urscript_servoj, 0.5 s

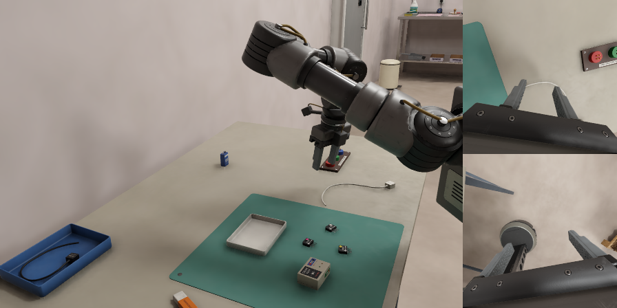R joints -10 138 21 117 -68 43 140, 393 -427 253, 0 0 -100, 0 -100 0, 110. L joints 128 47 -122 137 -74 5 21, 420 332 89, 16 9 -98, 45 -89 0, 53. Torso joints 644. Base. Camera -628 734 576, 92 -12 -38, -15 -99 -4
servoj([-0.1784, 2.4141, 0.3688, 2.0408, -1.1909, 0.7573, 2.4360]) # right
rq_move(0) # right
servoj([2.2334, 0.8239, -2.1281, 2.3906, -1.2962, 0.0935, 0.3714]) # left
rq_move(131) # left
set_torso([0.644])
set_base([0.000, 0.000, 0.0000])

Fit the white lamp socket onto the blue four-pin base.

servoj([-0.1783, 2.4132, 0.3689, 2.0413, -1.1903, 0.7570, 2.4366]) # right
servoj([2.1459, 0.4957, -1.9974, 2.3690, -1.1535, 0.2075, 0.6354]) # left
rq_move(122) # left
set_base([0.000, 0.000, -0.0004])
